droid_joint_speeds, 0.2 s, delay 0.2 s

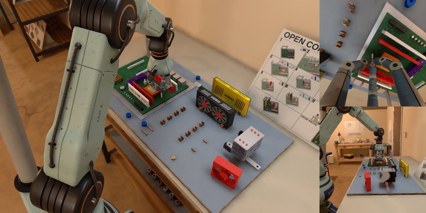R joints -30 22 97 -6 53 -57, 423 248 74, 0 0 -100, 0 100 0, 7, tips 0 -12 146, 9 5 146, -10 6 146. Torso joints 208. Base. Camera -29 -344 726, 42 56 -71, 78 -63 -4

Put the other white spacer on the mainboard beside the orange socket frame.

[0.01, -0.01, 0.03, 0.00, -0.02, -0.01, 1.00, 0.000, 0.000, 0.000, 0.000, 0.000, 0.000, 0.000, 0.000, 0.000, 0.000, 0.000, 0.000, 0.00]
